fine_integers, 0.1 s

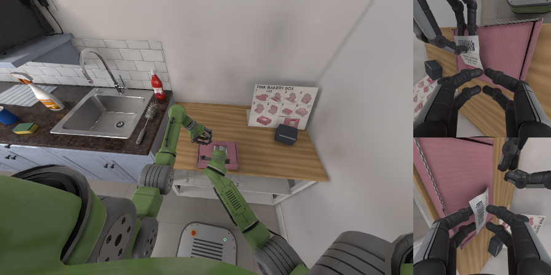R 514 4 930, 75 -5 -66, 66 3 75, 17, tips 18 -18 147, 18 15 146, -18 15 146, -18 -18 146. L 573 87 949, 8 -57 -82, -12 81 -57, 2, tips 19 11 144, 18 -7 142, -18 -9 143, -18 9 143. Base. Camera 106 14 1601, 60 10 -80, 17 -99 0
51357,368,93034,16900,17078,7075,1704,1819,-1780,14656,1842,1524,14648,-1842,1458,14571,-1842,-1756,14610,57271,8654,94900,-2139,29515,-9304,247,1861,1111,14366,1842,-736,14249,-1842,-872,14289,-1842,854,14318,0,0,0

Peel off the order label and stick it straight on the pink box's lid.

51439,273,92791,16890,17112,7108,1682,1820,-1769,14618,1842,1522,14664,-1842,1558,14671,-1842,-1771,14606,57335,8547,94779,-2163,29474,-9296,1970,1861,1785,14628,1842,-1802,14624,-1842,-1760,14613,-1842,1798,14642,-3,-10,1
